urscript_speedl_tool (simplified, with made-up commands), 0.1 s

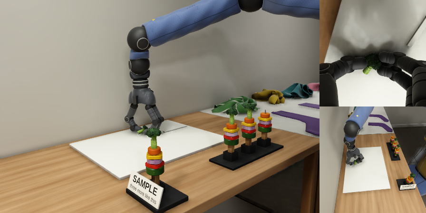R -73 336 1070, 2 100 -1, 87 -2 -49, 19, tips 0 -22 159, 15 20 161, -15 20 160. Camera 349, -1 21 98, 100 4 0

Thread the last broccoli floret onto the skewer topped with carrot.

speedl(in_tool([0.000, 0.000, 0.000, 0.00, 0.00, 0.00]), a=5)
rq_move(222)
set_thumb([0.000, 0.000, 0.000])
set_index([0.000, 0.000, 0.000])
set_middle([0.000, -0.013, -0.001])
